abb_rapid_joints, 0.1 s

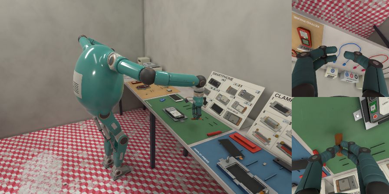R joints -15 87 16 70 92 -78 -78, 269 -724 71, 4 -2 -100, 61 79 1, 2, tips 0 -11 145, 12 8 147, -12 8 147. L joints 37 109 -44 130 -100 44 140, 388 383 117, 38 -9 -92, -5 99 -12, 14, tips 0 16 129, 12 -15 131, -12 -15 131. Torso joints 471. Base. Camera -536 -1233 626, 56 71 -42, 78 -62 -2
T_ROB_R: MoveAbsJ [-15.1,86.6,16.4,70.1,91.6,-78.2,-77.9], vmax, fine, tool0;
T_ROB_R: g_MoveTo 1.9;
T_ROB_R: Set_thumb [0.0,-10.6,145.3];
T_ROB_R: Set_index [11.5,8.4,146.8];
T_ROB_R: Set_middle [-11.5,8.3,146.8];
T_ROB_L: MoveAbsJ [37.4,109.2,-44.1,129.8,-99.9,44.3,140.4], vmax, fine, tool0;
T_ROB_L: g_MoveTo 14.4;
T_ROB_L: Set_thumb [0.0,16.4,129.5];
T_ROB_L: Set_index [11.5,-15.1,130.7];
T_ROB_L: Set_middle [-11.5,-15.1,130.8];
Set_torso [470.9];
Set_base [0.0,0.0,0.0];

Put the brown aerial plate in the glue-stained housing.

T_ROB_R: MoveAbsJ [-28.9,82.9,32.0,83.4,87.5,-76.1,-75.2], vmax, fine, tool0;
T_ROB_R: g_MoveTo 0.0;
T_ROB_R: Set_thumb [0.0,-5.5,143.1];
T_ROB_R: Set_index [11.5,4.3,145.3];
T_ROB_R: Set_middle [-11.5,4.3,145.3];
T_ROB_L: MoveAbsJ [34.5,108.7,-41.3,129.4,-100.0,44.6,140.4], vmax, fine, tool0;
T_ROB_L: g_MoveTo 14.3;
T_ROB_L: Set_thumb [0.0,16.2,129.4];
T_ROB_L: Set_index [11.5,-14.5,130.6];
T_ROB_L: Set_middle [-11.5,-14.5,130.7];
Set_base [0.1,-0.1,0.0];
